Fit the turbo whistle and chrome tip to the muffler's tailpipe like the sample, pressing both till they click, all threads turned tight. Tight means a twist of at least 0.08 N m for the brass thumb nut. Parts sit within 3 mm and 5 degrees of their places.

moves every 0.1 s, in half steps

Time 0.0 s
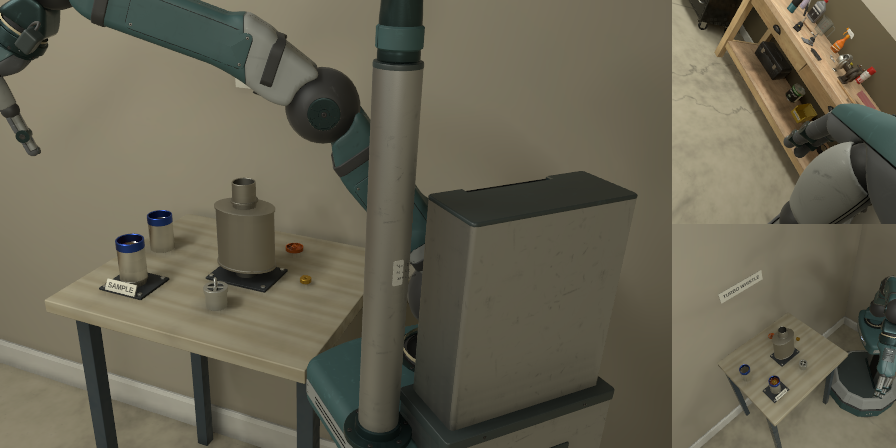C523 R389562453500600500400500496096t515488623i521606624m504606625e497549461

hold
B500500498
B500500491
B499500481
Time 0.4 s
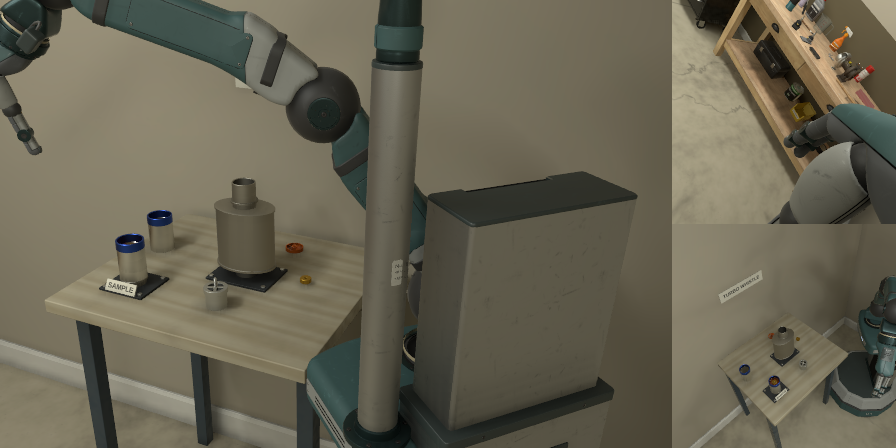C523 R389562455500600500400500498096t515488623i521606624m504606625e498549461

B499500471
R502500502 B498500463
B498500455
B498500446
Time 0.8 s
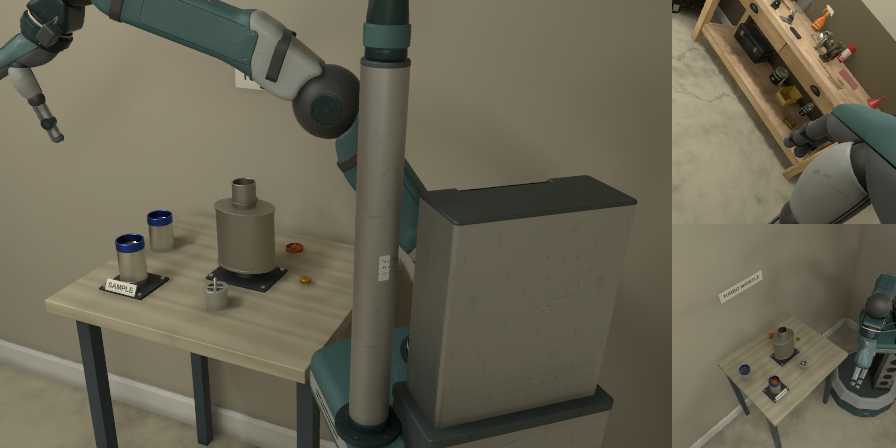C523 R391562473500600500400500509096t515488623i521606624m504606625e499549466

B498500439
R500498502 B497500433
R502498502 B497500428
B497500423
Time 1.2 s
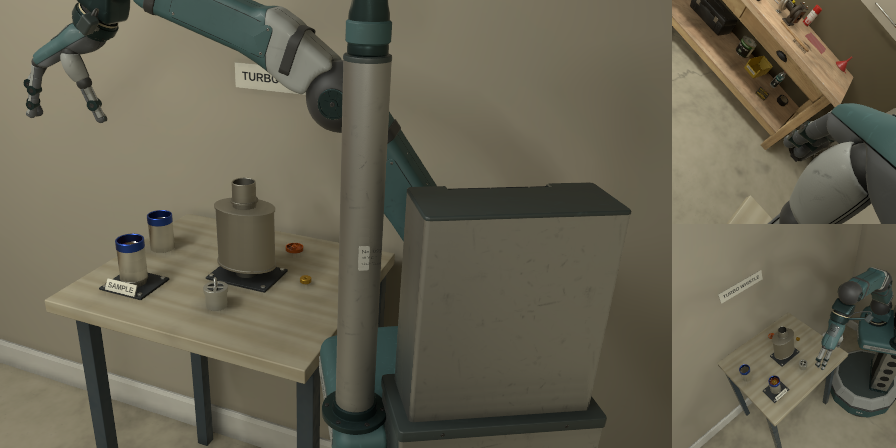C523 R399562504500600500404500529096t515488623i521606624m504606625e504549475

B497500420
B497500417
B497500416
B497500415
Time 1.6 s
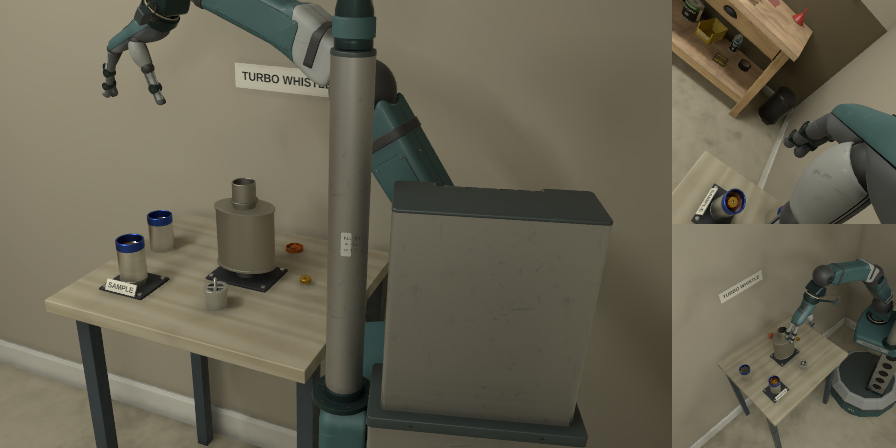C523 R418562537500600500414500551096t515488623i521606624m504606625e512549484

B497500416
B496500417
B496500420
B497500424
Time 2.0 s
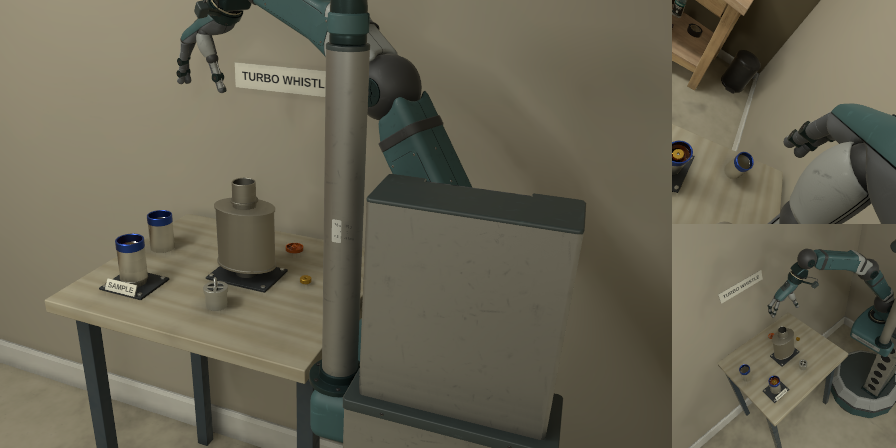C523 R442562565500600500428500570096t515488623i521606624m504606625e522549490

B498500429
B498500434
R500500500 B497500441
B497500449
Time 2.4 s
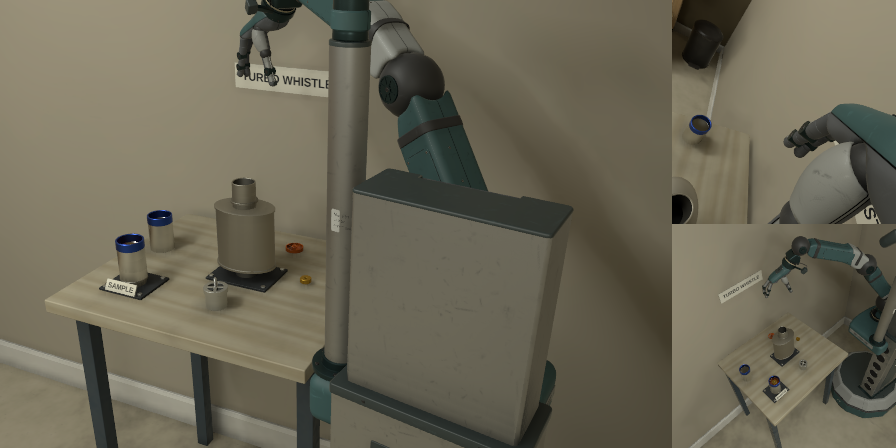C523 R466562582500600500443500582096t515488623i521606624m504606625e531549494

B498500457
R500500500 B499500465
R500500500 B499500474
R498500498 B499500483
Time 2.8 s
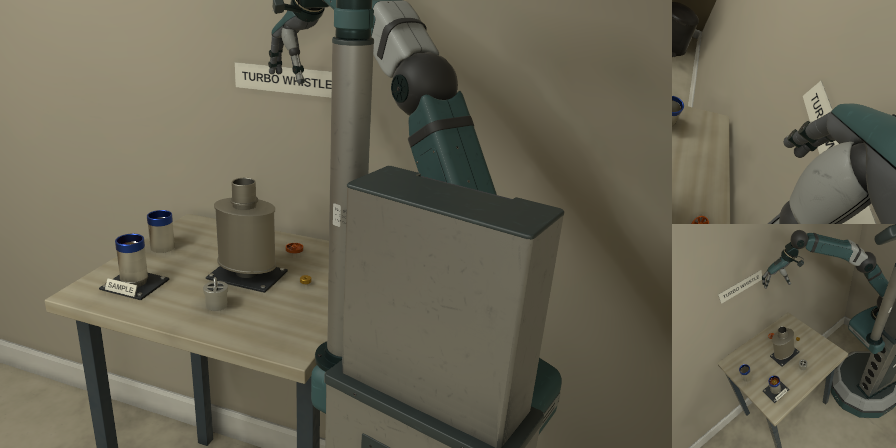C523 R479562589500600500451500587096t515488623i521606624m504606625e536549496

R496500497
B501500500
B504500505
B507500508
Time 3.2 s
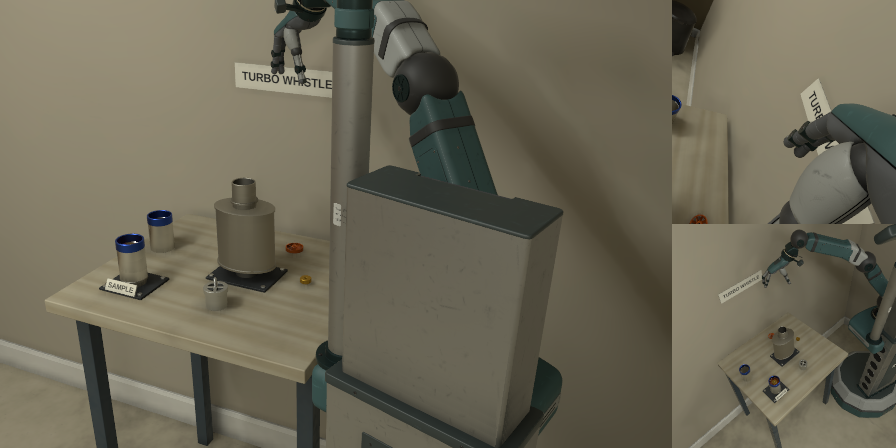C523 R479562589500600500451500587096t515488623i521606624m504606625e536549496

B509500510
B509500510
B508500510
B507500508
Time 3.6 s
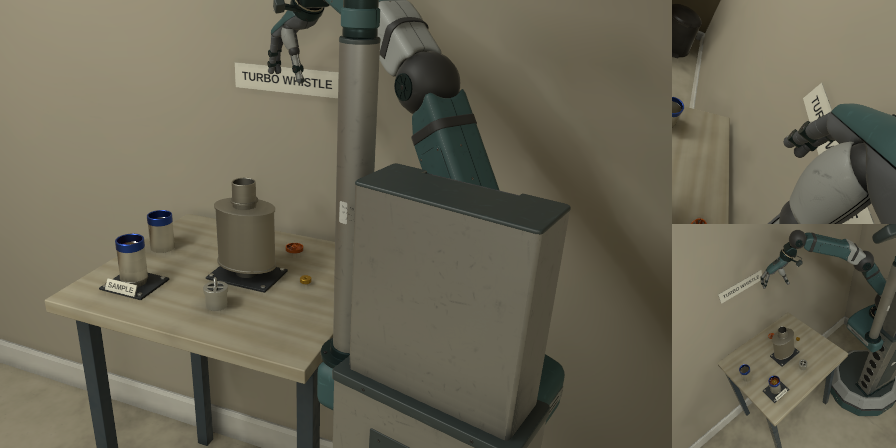C523 R478562590500600500448500586096t515488623i521606624m504606625e537549499

B504500505
R502498500
hold
hold
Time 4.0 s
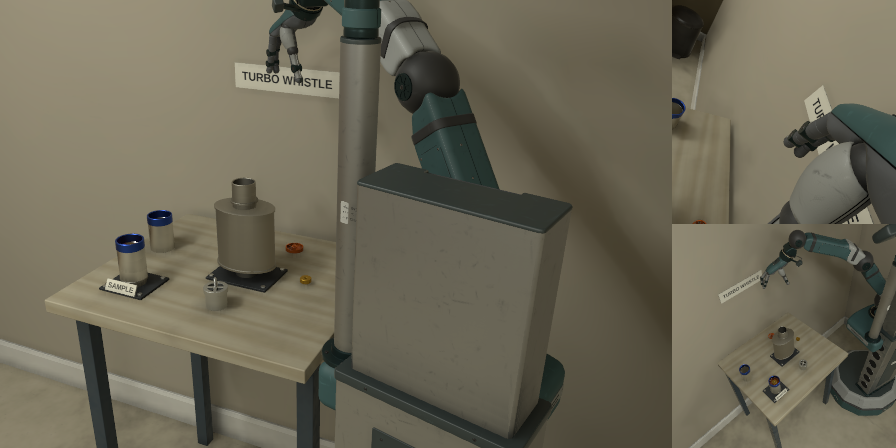C523 R477562590500600500448500585096t515488623i521606624m504606625e537549499

hold
B500500500
hold
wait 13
R494510489500498500500t500509501i500491501m500491500
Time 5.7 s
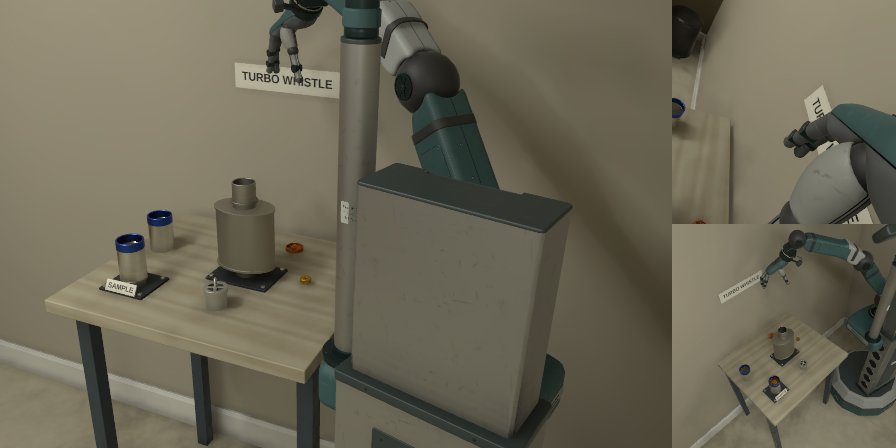C523 R477562590500600500448500585096t515488623i521606624m504606625e537549499

R484520477500496500500t500512501i500488501m500488500
R473532460500492500500t500507501i500493501m500489500
R465546451500490500500t500504500i500496500m500495500
R458556441500486500500t500504500i500497500m500499500
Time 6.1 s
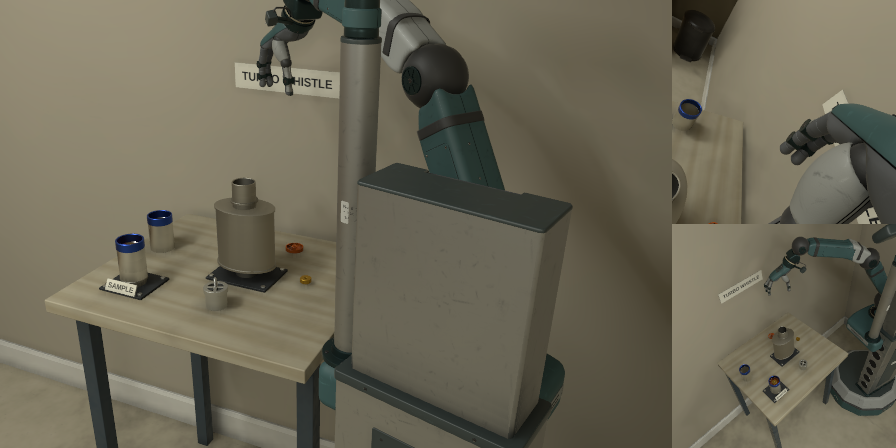C523 R472569583500600500443500582082t515498624i521596626m504594625e539544492

R453562434500486500500t500513501i500491501m500497500
R452566432500486500500t500505501i500499500m500498500
R452568432500486500500t500498500i500502500m500499500
R451568434500484500500m500501500
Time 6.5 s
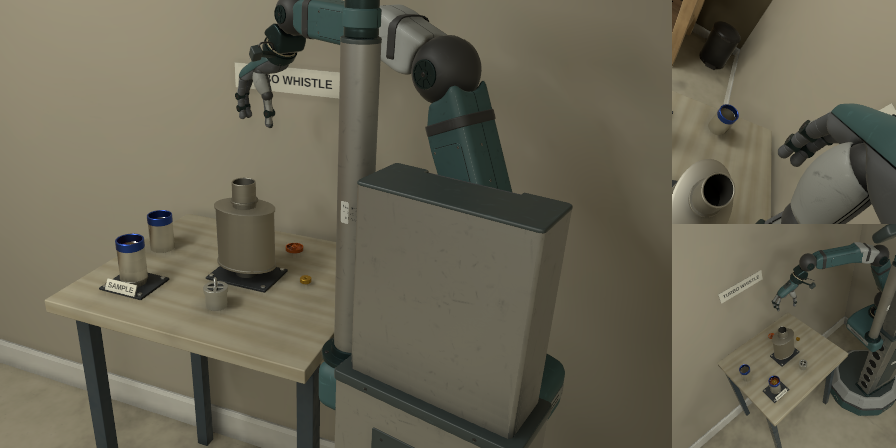C523 R463582570500600500435500576072t515505625i521591626m504593625e542541483

R451570436500486500500t500495499
R453574438500486500500
R457576439500486500500
R458580441500486500500
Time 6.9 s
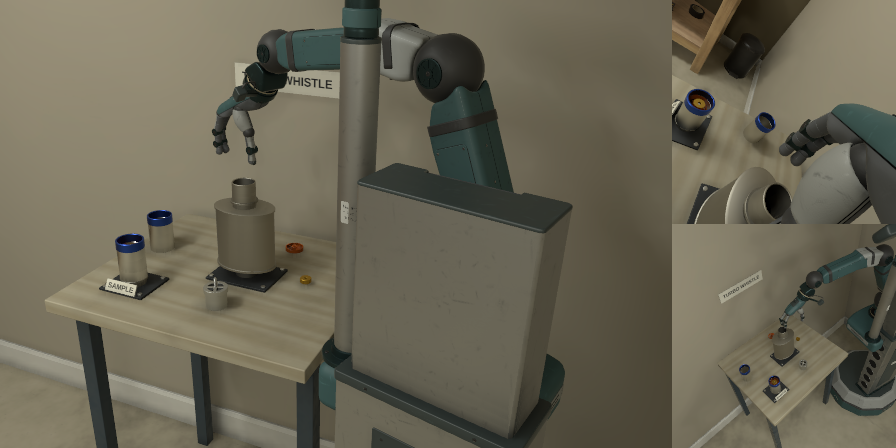C523 R454598557500600501427500568078t515500624i521593626m504593625e541540479

R460582444498488500500
R463586448498490500500
R468590455500490500500
R472594462500492500500
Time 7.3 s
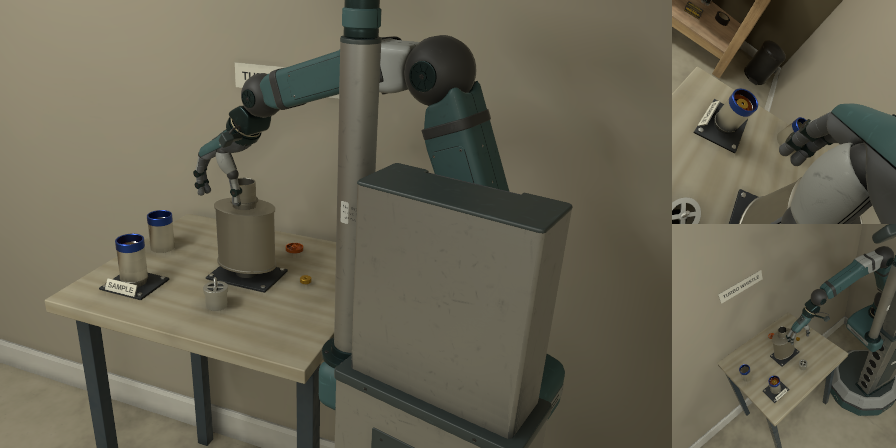C523 R446616547500600500422500562079t515500624i521593626m504593625e538540479

R478594467500492500500
R484586477
R490572486
R495552493500500502500
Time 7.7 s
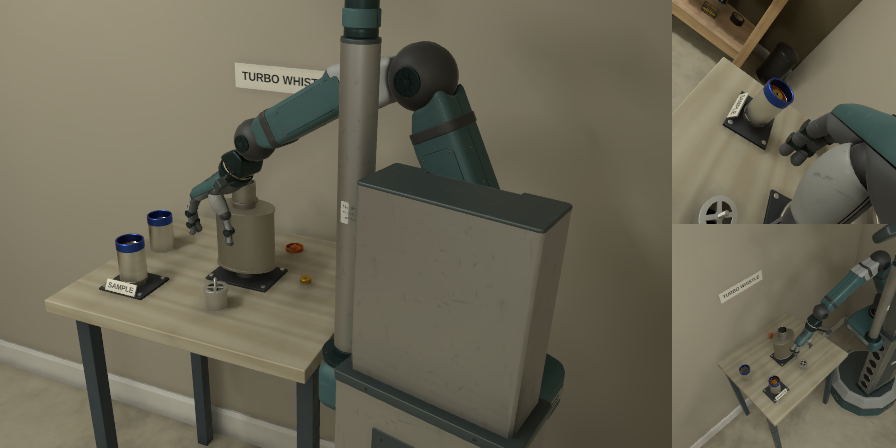C523 R443634542500600500419500559079t515500624i521593626m504593625e532543481

R499536496
R500518498
hold
hold
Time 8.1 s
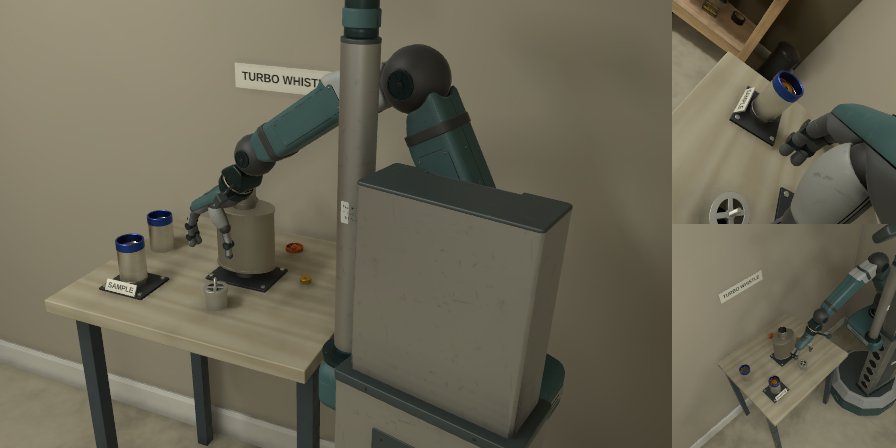C523 R442639542500600500419500559079t515500624i521593626m504593625e531544482

hold
R502514500
R502532500
R500552500
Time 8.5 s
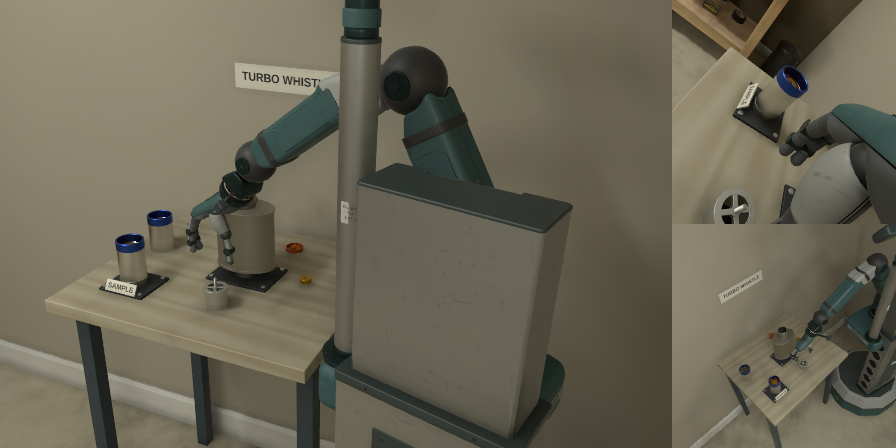C523 R443643542500600500419500559079t515500624i521593626m504593625e530545483

R500560500
R500554500
R502538500
R502518500
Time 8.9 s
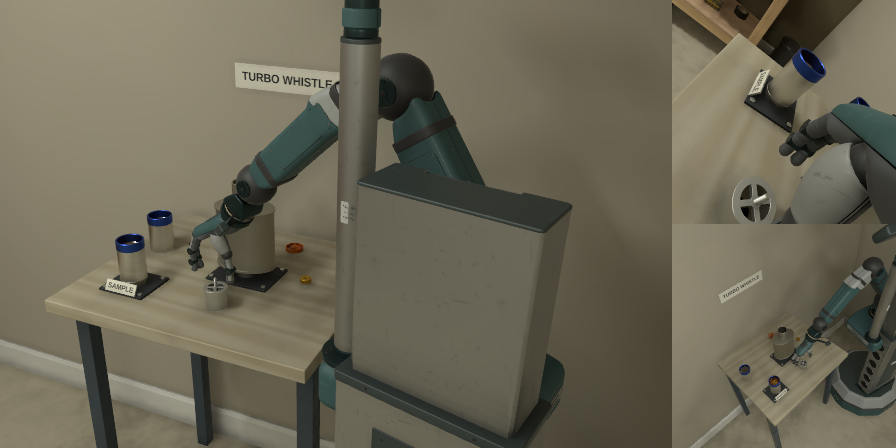C523 R443653542500600500419500559079t515500624i521593626m504593625e525548486

R500506500
hold
hold
R500510500t500505500i500497500m500495500
R500524498
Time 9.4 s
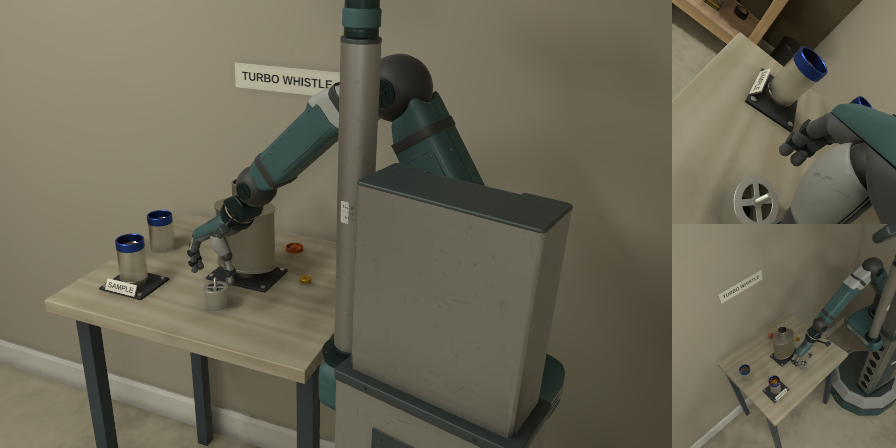C523 R442654542500600500419500559077t515500624i521593626m504593625e525548486

R500532498t500505500m500495500
R500530498t500505500i500497500m500495500
R502522500t500505500m500495500
R502516500t500505500i500497500m500495500
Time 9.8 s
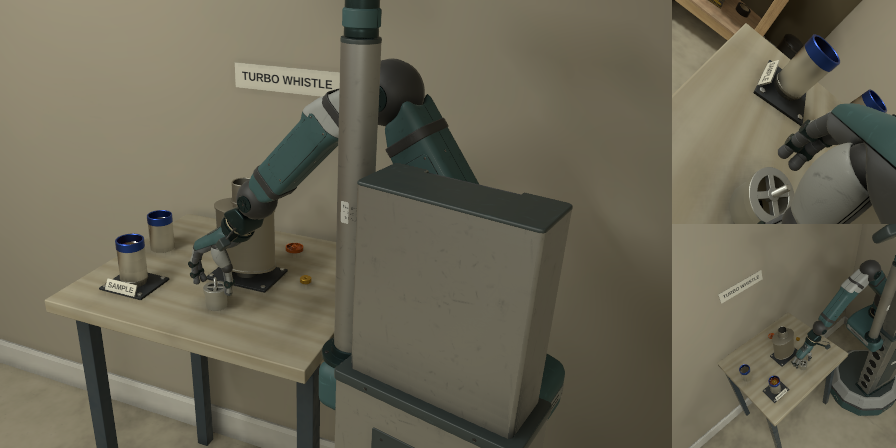C523 R443660542500600500419500559065t515507624i521589626m504586625e522550488

R500508500t500505500i500497500m500495500
Rt500505500m500495500
Rt500505500i500497500m500495500
Rt500504500i500497500m500495500
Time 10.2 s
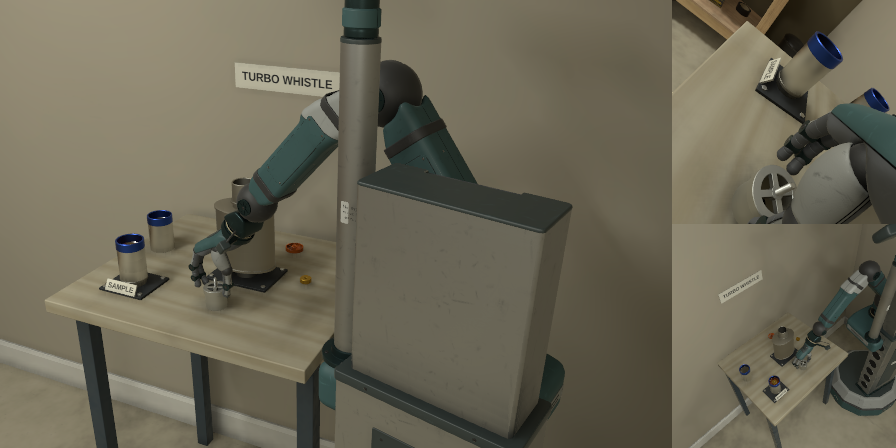C523 R442661542500600500419500559055t515512624i521586626m504580625e522551488

Rt500504500i500497500m500495500
Rt500504500i500497500m500495500
Rt500504500i500496500m500495500
Rt500499500m500499500
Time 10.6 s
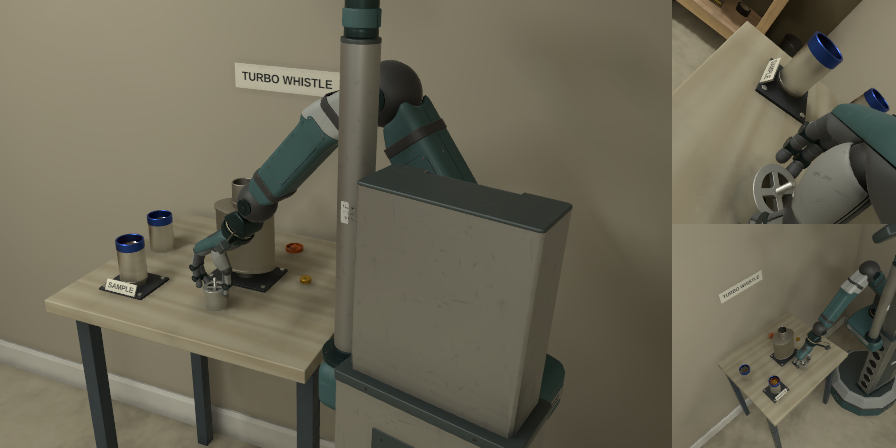C523 R442661542500600500419500559048t515515624i521582626m504575626e522551488

Ri500496500
Ri500495500
Ri500495500
Ri500494500
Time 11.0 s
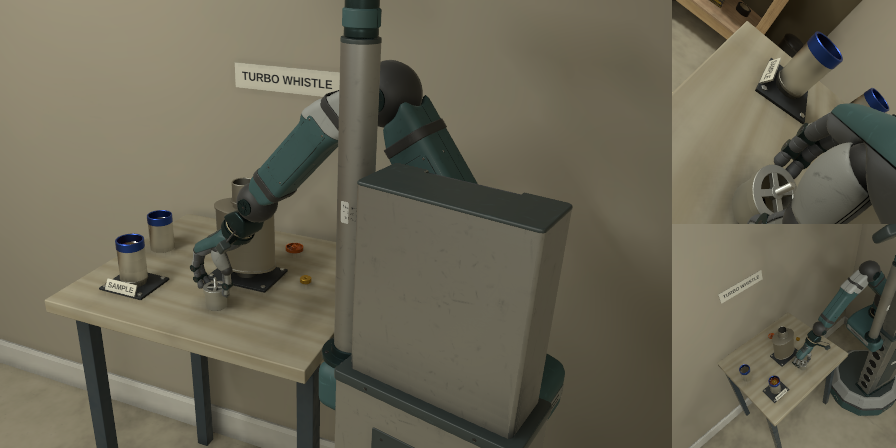C523 R442661542500600500419500559047t515514624i521577626m504575626e522551488

Ri500494500
Ri500493500
Rt500503500i500497500m500499500
Rt500509499i500496499m500497499
